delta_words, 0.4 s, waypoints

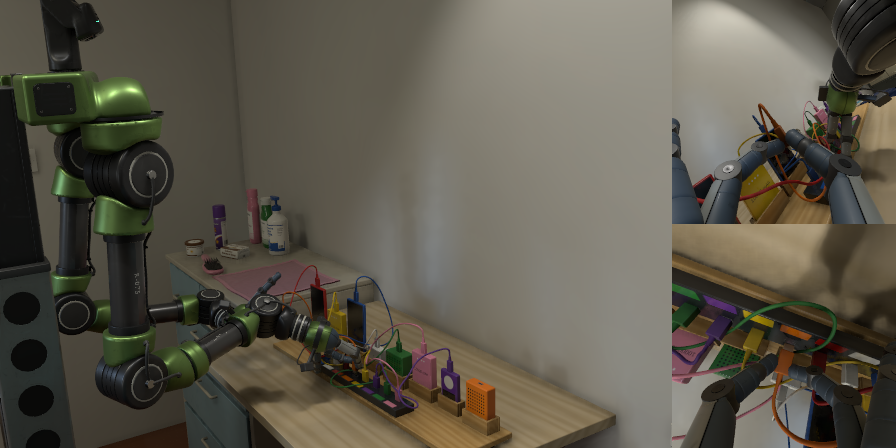R 2 684 1534, 62 72 32, -72 34 61, 53, tips 0 -14 146, 12 102 130, -12 10 142. L -166 595 1655, 89 -30 -34, -9 61 -78, 48, tips 0 10 146, 12 -103 128, -12 -6 144. Base. Camera 748, -1 23 97, 100 5 0

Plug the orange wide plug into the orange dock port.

R left 12 up 3 near 8 tipaway 0 close 15t500523489i500501498m500476486 L right 0 close 15t500490497i500500500m500519489 B500500500
